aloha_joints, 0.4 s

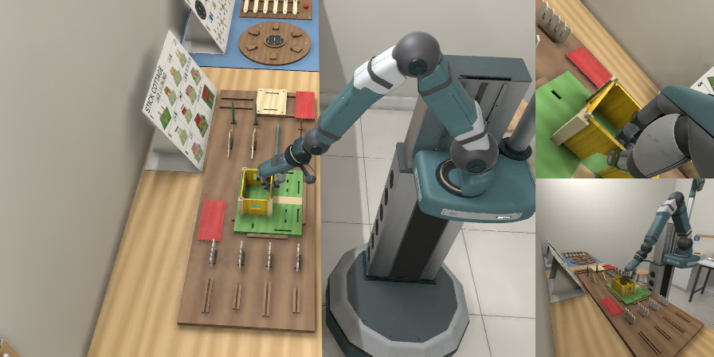R joints 95 31 122 -13 -6, 26 -521 101, -7 -4 -100, 0 -100 4, 0, tips 15 38 124, 21 52 125, 5 53 125. Torso joints 629. Base. Camera 974 -478 1258, -65 -4 -76, -7 100 1
[1.658, 0.542, 2.132, -0.223, -0.110, 0.00, 0.015, 0.038, 0.124, 0.021, 0.052, 0.125, 0.005, 0.053, 0.125, 0.629, 0.000, 0.000, 0.000]

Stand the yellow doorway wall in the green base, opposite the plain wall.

[1.659, 0.549, 2.132, -0.232, -0.111, 0.00, 0.015, 0.039, 0.124, 0.021, 0.052, 0.125, 0.005, 0.053, 0.124, 0.629, 0.000, 0.000, 0.000]
